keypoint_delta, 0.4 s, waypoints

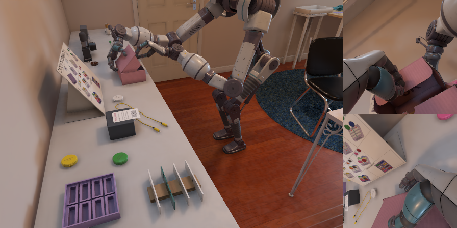R -340 516 1370, 53 25 -81, -67 71 -22, 87, tips 23 4 153, 29 112 154, 6 112 154. L -224 493 1405, -85 45 -29, 43 89 13, 0, tips 20 -50 152, 30 -65 153, 6 -66 154. Base. Camera 1448, -1 56 83, 100 2 0

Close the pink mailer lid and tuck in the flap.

R502499500498505499503497500t498500501i500501500m499495500 L497496499505507502498494500t501505501i500492501m500494501 B500500500
